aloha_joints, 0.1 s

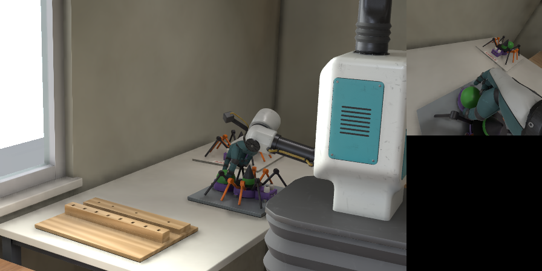R joints 5 38 99 12 -68 75, 496 -476 65, 33 20 -92, 52 -86 0, 43, tips 15 7 125, 15 87 126, 6 43 74, -10 40 66, -22 39 59. Torso joints 400. Base. Camera -298 1294 663, 43 -87 -24, -89 -45 3
[0.089, 0.663, 1.732, 0.214, -1.182, 1.306, 0.44, 0.015, 0.007, 0.125, 0.015, 0.087, 0.126, 0.006, 0.043, 0.074, -0.010, 0.040, 0.066, -0.022, 0.039, 0.059, 0.400, 0.000, 0.000, 0.000]

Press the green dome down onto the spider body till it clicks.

[0.086, 0.652, 1.715, 0.204, -1.162, 1.302, 0.33, 0.015, 0.017, 0.125, 0.015, 0.079, 0.126, 0.006, 0.043, 0.071, -0.010, 0.040, 0.063, -0.021, 0.040, 0.057, 0.400, 0.000, 0.000, 0.000]
